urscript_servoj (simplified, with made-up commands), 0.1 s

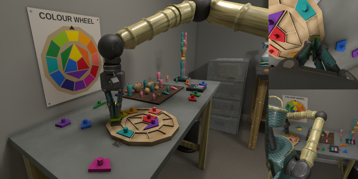R joints 113 -6 72 94 -68 -70 -48, 565 327 61, 1 0 -100, 63 77 0, 8. Torso joints 512. Base. Camera 62 570 297, 80 -53 -27, -56 -83 -4
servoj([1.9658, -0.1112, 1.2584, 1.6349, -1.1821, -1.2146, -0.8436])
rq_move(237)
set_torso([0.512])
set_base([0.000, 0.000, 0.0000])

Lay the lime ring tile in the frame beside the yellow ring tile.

servoj([1.9611, -0.1150, 1.2500, 1.6366, -1.1871, -1.2051, -0.8404])
rq_move(255)
set_base([0.000, 0.000, 0.0003])
